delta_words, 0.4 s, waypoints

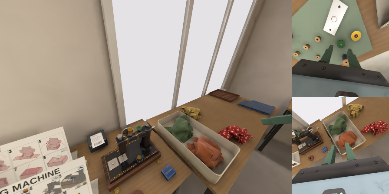R 415 215 252, -16 73 66, 97 1 23, 30. L -697 597 -134, 0 100 0, 98 0 -21, 45. Base. Camera 1464, 0 45 89, 100 0 0

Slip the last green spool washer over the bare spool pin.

R right 0 L right 2 down 10 away 2 tipleft 1 B500500500
